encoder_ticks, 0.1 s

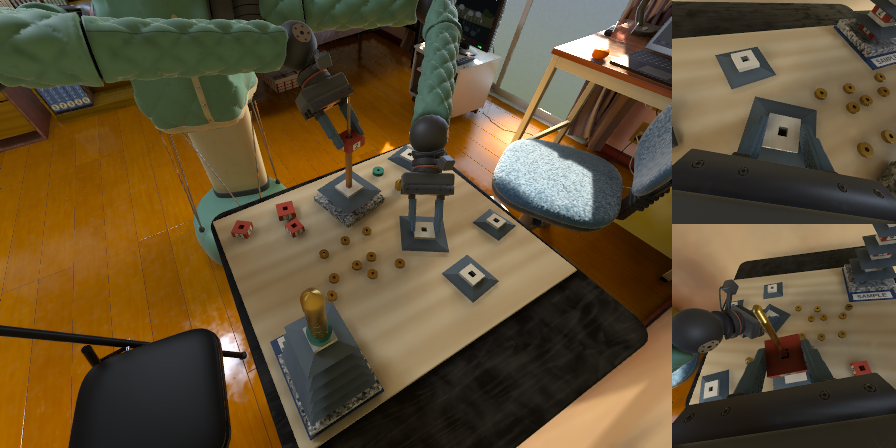R joints 105 -7 -96 104 -127 74 91, 595 427 943, 64 39 -67, 52 -86 0, 46. L joints -47 93 32 113 -110 28 21, 739 574 775, 72 -20 -67, -26 -96 0, 44. Torso joints 487. Camera 1132 310 1319, -63 9 -77, 19 98 -4
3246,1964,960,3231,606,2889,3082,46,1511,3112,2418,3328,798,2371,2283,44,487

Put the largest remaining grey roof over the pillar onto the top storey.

3217,1958,931,3233,567,2882,3102,41,1511,3113,2417,3327,801,2371,2282,40,487
